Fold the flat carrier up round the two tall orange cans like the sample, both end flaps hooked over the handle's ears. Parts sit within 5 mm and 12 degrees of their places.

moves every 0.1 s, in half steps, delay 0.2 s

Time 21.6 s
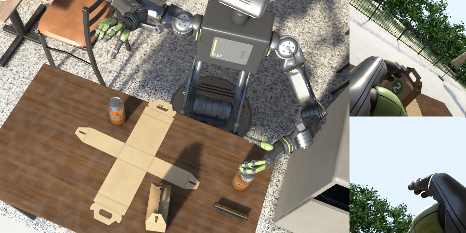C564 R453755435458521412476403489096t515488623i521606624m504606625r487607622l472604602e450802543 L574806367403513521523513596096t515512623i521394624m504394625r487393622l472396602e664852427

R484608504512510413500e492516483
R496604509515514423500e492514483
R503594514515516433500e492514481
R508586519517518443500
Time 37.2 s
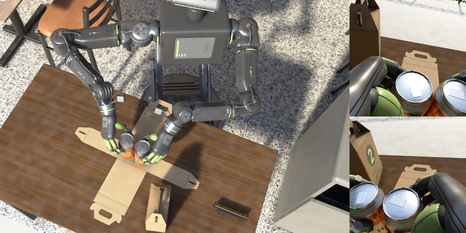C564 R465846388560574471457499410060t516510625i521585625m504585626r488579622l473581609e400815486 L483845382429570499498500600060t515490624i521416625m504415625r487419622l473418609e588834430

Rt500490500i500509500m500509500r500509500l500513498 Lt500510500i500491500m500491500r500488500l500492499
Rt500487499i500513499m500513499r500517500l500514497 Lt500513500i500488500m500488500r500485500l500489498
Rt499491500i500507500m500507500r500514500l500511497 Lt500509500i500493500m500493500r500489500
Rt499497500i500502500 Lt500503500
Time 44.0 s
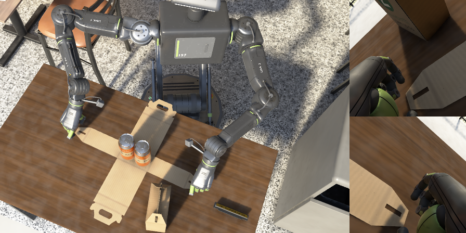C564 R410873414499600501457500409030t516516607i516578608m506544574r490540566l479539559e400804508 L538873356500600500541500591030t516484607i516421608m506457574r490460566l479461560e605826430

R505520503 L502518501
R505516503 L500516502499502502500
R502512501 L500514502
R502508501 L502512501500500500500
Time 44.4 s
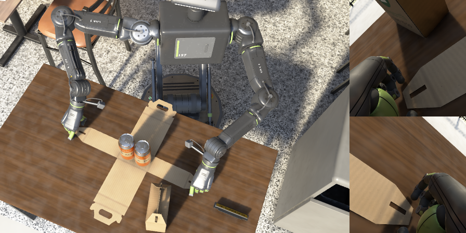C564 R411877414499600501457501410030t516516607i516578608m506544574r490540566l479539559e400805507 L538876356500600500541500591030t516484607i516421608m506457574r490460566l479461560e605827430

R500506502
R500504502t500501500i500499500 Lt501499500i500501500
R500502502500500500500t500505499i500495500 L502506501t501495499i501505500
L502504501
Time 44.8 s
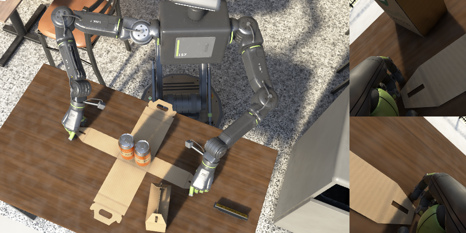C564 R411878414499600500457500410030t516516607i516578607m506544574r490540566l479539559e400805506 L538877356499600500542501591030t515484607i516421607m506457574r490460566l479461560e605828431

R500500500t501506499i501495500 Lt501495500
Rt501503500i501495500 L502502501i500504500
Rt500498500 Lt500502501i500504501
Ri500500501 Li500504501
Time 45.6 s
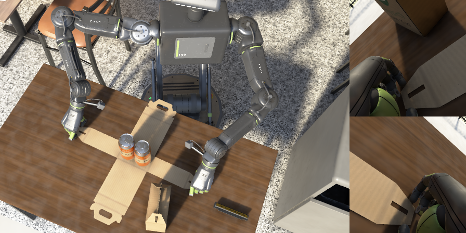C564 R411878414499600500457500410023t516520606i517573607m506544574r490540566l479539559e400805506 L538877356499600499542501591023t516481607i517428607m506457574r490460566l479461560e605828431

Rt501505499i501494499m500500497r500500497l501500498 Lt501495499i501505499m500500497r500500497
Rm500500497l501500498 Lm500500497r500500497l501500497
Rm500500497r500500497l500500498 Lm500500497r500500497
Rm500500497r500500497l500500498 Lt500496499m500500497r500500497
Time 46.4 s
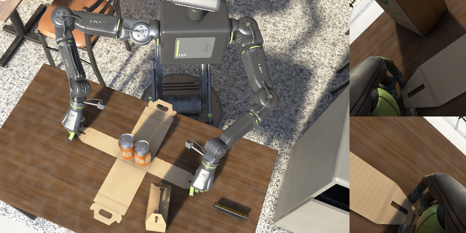C564 R411878414499600500457500410023t516521607i517572608m506544566r491540559l479539553e400805506 L538877356499600500542501591022t516479606i517427607m506457567r491460559l479461554e605828431

R508454500r499501499l500501499 L497454505t501498499i501504499m500499498r499499499l500499499
R511448504 L496448509i500504499m500499500r499498500l500498500
R516446508 L496448517l500499501
R520454516r500501499l500501499 L500456527t501497499i501505498
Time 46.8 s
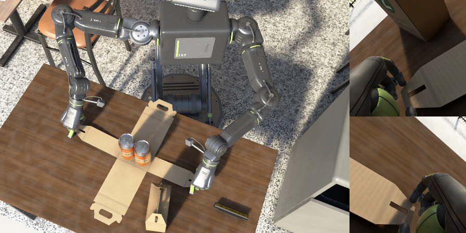C564 R411871414499600500457500410022t516521607i517572608m506545563r490541557l479541552e400804508 L538870357499600500542501591022t516479606i517428608m506456564r490460557l479460552e606825430

R524464525 L503464532
R525472529 L505472538t501496499i501506498m500500499r500499499l500500499
R526474531 L505474540m500500498r500499498
R526474533 L505476540
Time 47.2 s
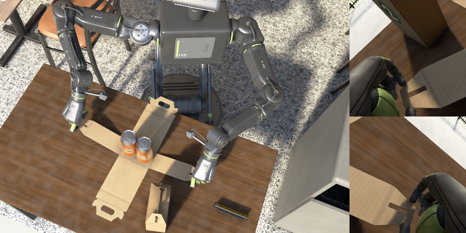C564 R415863418499600500456500410022t516522606i517572608m506545563r490542556l478542551e401802511 L538862362499600500542501591022t516479606i517427607m506456565r490458558l478459553e609821431

R526474531 L505476538l500499499
R530466522 L498466535
R536452512 L487452534
R536446504 L478448528
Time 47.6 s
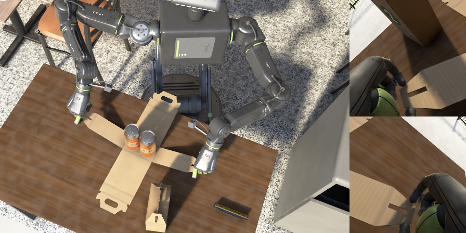C564 R420857424499600500456500410022t516522606i517572608m506545563r490542556l478542551e403800517 L539856369499600500542501591022t516479606i517428607m506456563r490458556l478458551e615818432

R534452496 L474452521
R523466494 L478468513
L489486507
R497510503t500504499i501494498r500501500e500504508 L506512501
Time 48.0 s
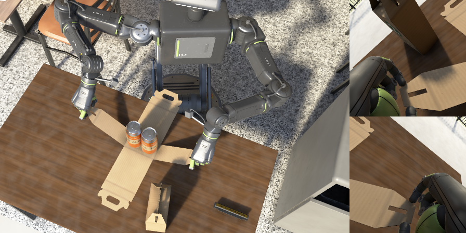C564 R426848424500600500456500410021t516522606i517572608m506545563r490542556l478542551e402801515 L536847374499600500542501591022t516479606i517428607m506456563r490458556l478458551e614813432

R480534509t500503499i500497499 L523536493
R472548513t500502501i500497501m500499511r500498510l501497509 L529552491
R482532510i500497501 L518536496
R495508505t500503501i500497501 L506514499
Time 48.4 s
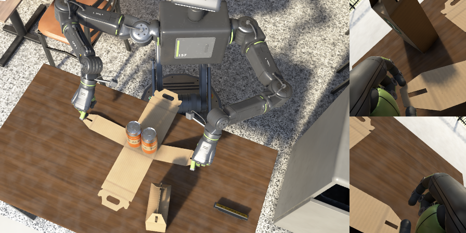C564 R424852424500600500457500410013t517527605i518566606m506545563r490543556l478542551e402801515 L537850373499600500542501591022t516479606i517428607m506456563r490458556l478458551e614814432

Rt501504500i501496501
Rt501504500i501496501m500500501
Rt500504500i500495500 L500498502
Rt500503500i500495500
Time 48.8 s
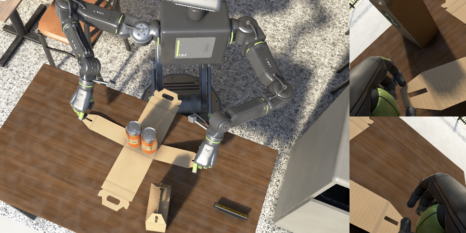C564 R423854425500600500457500410008t517530606i518562608m506544574r490540566l479539560e403800518 L539853373499600500542500591022t516479606i517428607m506456563r490458556l478458551e616816433

Rt500503500i500495500
Rt500503500i501495500
Rt500497500i501495500
Rt500499499i500498499
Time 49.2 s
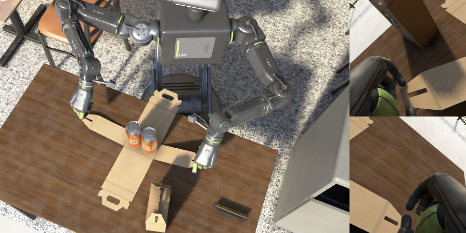C564 R423854425500600500457500410002t517533606i518557608m506543574r490540566l479539560e403800518 L539853373499600500542500591022t516479606i517428607m506456563r490458556l478458551e616816433

Rt500503498i500497498m500500499r500500499l500500498
Rt500494500i498514499m500500501r500499500l500500499 Lt500498500i500503499
Rt499484502i497526500r500500501l500500501 Lt500499500i500501500
Rt496480507i496524507m500500501r500500501l500500501 Lt500502500i500498500
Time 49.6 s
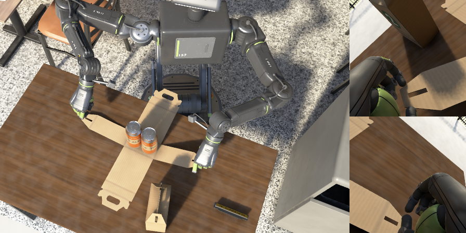C564 R423854425500600500457500410000t517535605i519553607m506543573r490540565l479539559e403800518 L539853373499600500542500591022t516479606i517428607m506456563r490458556l478458551e616816433

Rt497486506i497518507 Lt498504500i499496500
Rt497491504 Lt499508503i499492503m500500502r500501501l500501501
Rt499494502 Lt499509506i499492506m500501506r500501504l500500503
R502498501 Lt500506506i499493506m500502507l500501504
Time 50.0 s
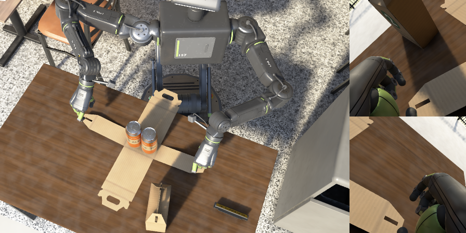C564 R423854425500600500457500410030t515516611i515579613m506543575r490540566l479539560e403800518 L539853373499600500542500591024t516480606i516426608m506456563r490458556l478458551e616816433

Rt501498501 Lt500503504m500501507r500501507l501502505
Lt500501502m500500505
Lm500499504r500501505l501501502
R503492497t502509493i502491493 L501490504500500502500t500504506i500495509r500500502l501500502
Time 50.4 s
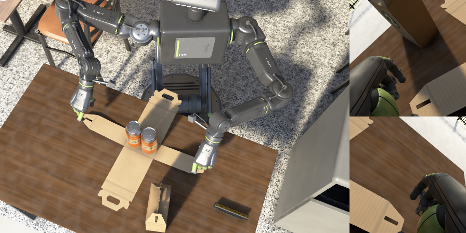C564 R423854425500600500457500410037t514510613i515582614m506543575r490540566l479539560e403800518 L539853373499600500542501591037t515489613i515417614m506457571r490459562l478460556e616816433

R507476486t502512493i502489493 L499474513499502506500t500513511i500480510r500500502
R511470467t501509495i501493496 L496468526497506513500t496521508i500480507r500500501
R519480442t500501499i500499499m500500499r500500499l500500499 L490484545495510522500t500517504l500500501
R527496422t500499499i500498499l501500500 L486500561494514528500t501511500i500496500
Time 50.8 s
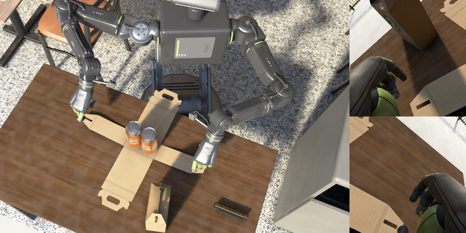C564 R423851423500600500457500410024t516520608i516573608m506543575r490540566l479539560e402800516 L538850374496600499543502590053t515497622i514403624m506456574r490460566l479460558e617816433

R528504411t500502499 L485508565495516532500l500501501
R528504409t500501499 L483508566495516532500t501502500i501499500
R528504411t500507498i501492497m500500498r500500498l500500498 L483508566495516532500
R528504411t500501500i500499500m500500501r500500501l499500500 L483506566495516532500
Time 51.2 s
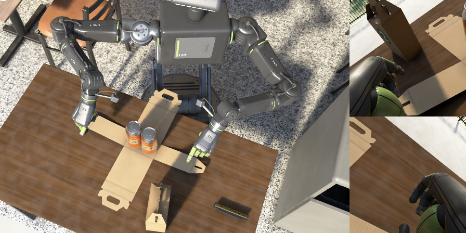C564 R428851405500600501457501410021t516521607i517571607m506543574r490540566l479539559e400809496 L534850387475597497550516585072t515512623i515395624m506456574r490460566l478461559e627822438

R530504411t501506499i501494499m500500499r500500499l500500499 L485508565495516532500
R530504411t500499501i499504502m500500502r500500501l500500501e538536409 L483508566495516532500
R528504411m500500501e542526416 L483510566495516532500
R528504411e545520422 L483508566495516532500
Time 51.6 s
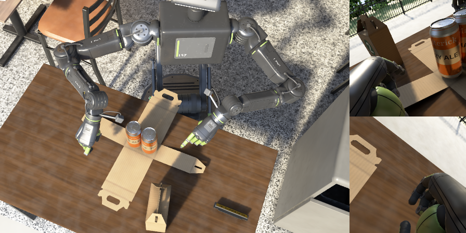C564 R433853388500600501457501410016t516524606i517568607m506543574r490540565l478539559e404821473 L530851399455590497554529579072t515512623i516394624m506456574r490460566l478461560e636832446

R528504411498498500500e550518425 L483510566495516532500
R528504411e555512428 L482510564493516532500
R528508411e560508430 L480510564493516532500
R527514414e561504436 L482516562495514530500
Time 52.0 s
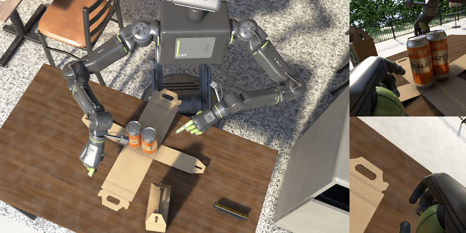C564 R440855366500600502457501410018t516524606i517571608m506543574r490540566l479539559e414826455 L525853415433574502554547570072t515512623i516394624m506456574r490460566l478461560e641842455

R526526418 L484530555496514526500
R526540426 L488544544497510521500
R522554437 L494558526499506513500
R519562448 L497562513499504506500
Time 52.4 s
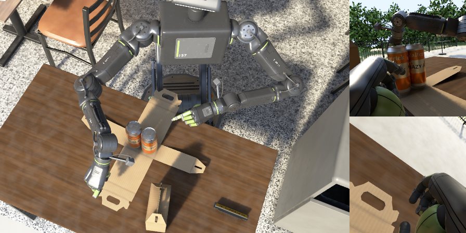C564 R445859349500600502458502409018t516524606i517571608m506543574r490540566l479539559e427827440 L521857426421561506550559563072t515512623i516394624m506456574r490460566l478461560e643851463

R513558460 L501558504
R508544473 L500546502
R502520489 L500524502
hold
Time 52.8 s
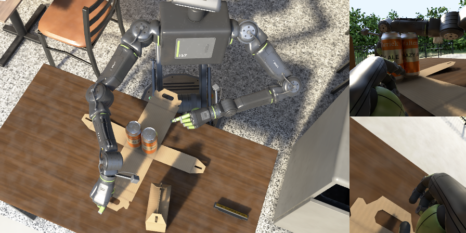C564 R449871337500600502458502409018t516524606i517571608m506543574r490540566l479539559e439831433 L520870430417555508548563561072t515512623i516394624m506456574r490460566l478461560e643854465

hold
hold
hold
hold
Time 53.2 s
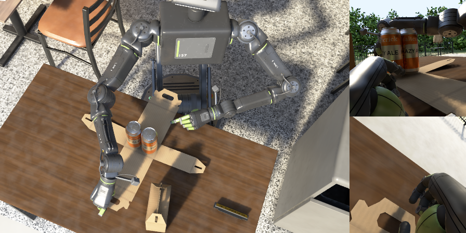C564 R449874336499600501458500409018t516524606i517571608m506543574r490540566l479539559e441832432 L520873430417555508548563561072t515512623i516394624m506456574r490460566l478461560e642854465

L500498498
hold
hold
hold
hold
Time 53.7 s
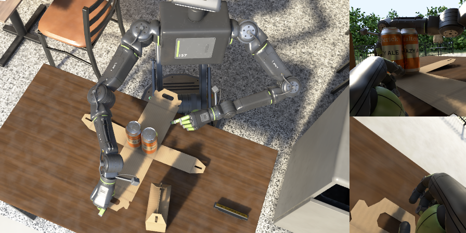C564 R449874336499600501458500409018t516524606i517571608m506543574r490540566l479539559e441832432 L520873429417556508548563561072t515512623i516394624m506456574r490460566l478461560e642854465

hold
Lm500500502
Li502500500m499497518r500502508l501501503
Li504500501m498478541r499493535l501501520
Li505500501m498456546r496468553l498482543
Lm499446533r498434545l493446543
Lm500458512r498438523l491437523
Lm500477501r500467503l494453502
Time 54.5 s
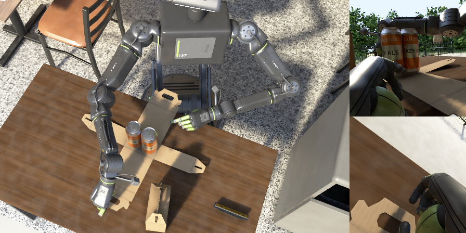C564 R449874336499600501458500409018t516524606i517571608m506543574r490540566l479539559e441832432 L520873429417555508548563561081t516512623i519394624m504439613r489455599l480462581e642854465

Lm500490499r500487498l499478493
hold
R503504503 Lm500498500
R503514503
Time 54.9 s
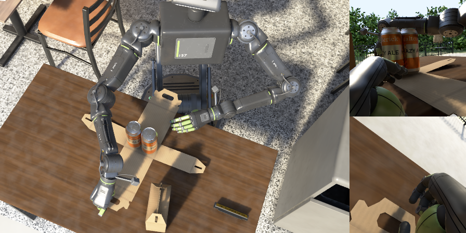C564 R449874336499600501458500409018t516524606i517571608m506543574r490540566l479539559e441832432 L520873429417556508548563561096t515512623i521396625m504397625r487398623l471401605e642854465

R502518501
R502516501
R500512502
R500508502
